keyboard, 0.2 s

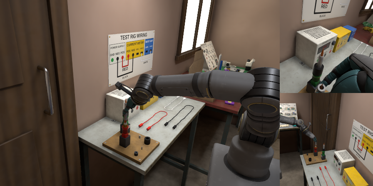R -35 378 716, -48 86 14, 33 2 95, 3, tips 13 27 105, 13 49 105, 6 37 59. Base. Camera 559, 2 38 92, 100 -5 0

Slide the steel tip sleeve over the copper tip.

> a1 f9 w1 x3
